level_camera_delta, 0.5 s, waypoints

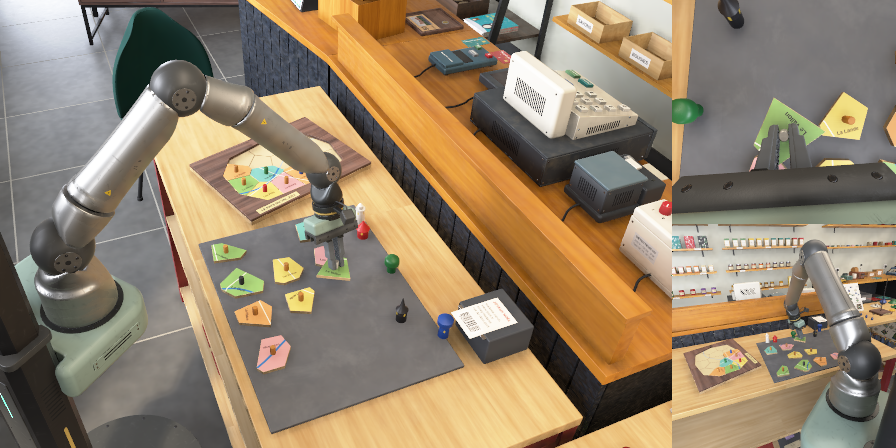R 14 1057 1107, 13 96 -26, -82 -4 -57, 10. Base. Camera 1134, 1 65 76, 100 -1 0

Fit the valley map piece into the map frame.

R479496701500451496490 B500500500
